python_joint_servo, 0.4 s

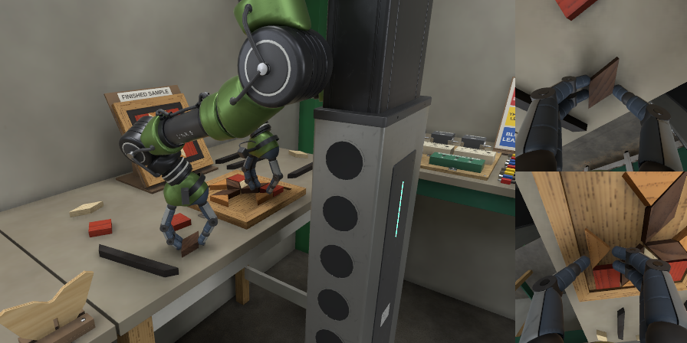R joints -34 -21 101 20 -111 37, 212 -98 52, 5 -2 -100, 100 -1 5, 32, tips 0 -25 146, 12 24 147, -12 24 147. L joints 4 -29 99 26 -102 40, 196 182 21, 0 0 -100, -70 -72 0, 31, tips 0 25 145, 12 -24 146, -12 -24 146. Torso joints 838. Base. Camera -352 642 426, 58 -74 -34, -79 -61 -1
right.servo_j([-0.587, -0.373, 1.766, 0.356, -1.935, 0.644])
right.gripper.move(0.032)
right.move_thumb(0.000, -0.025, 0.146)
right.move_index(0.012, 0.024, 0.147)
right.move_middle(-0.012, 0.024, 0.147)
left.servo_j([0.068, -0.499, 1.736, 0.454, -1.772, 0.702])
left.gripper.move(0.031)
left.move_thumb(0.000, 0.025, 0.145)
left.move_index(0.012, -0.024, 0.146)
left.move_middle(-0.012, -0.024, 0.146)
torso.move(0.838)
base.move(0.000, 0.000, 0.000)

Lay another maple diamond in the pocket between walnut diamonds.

right.servo_j([-0.195, -0.465, 1.892, 0.067, -1.948, 0.170])
right.move_middle(-0.012, 0.024, 0.146)
left.servo_j([0.009, -0.537, 1.866, 0.511, -1.810, 0.832])
left.gripper.move(0.016)
left.move_thumb(0.000, 0.019, 0.144)
left.move_index(0.012, -0.019, 0.145)
left.move_middle(-0.012, -0.021, 0.146)
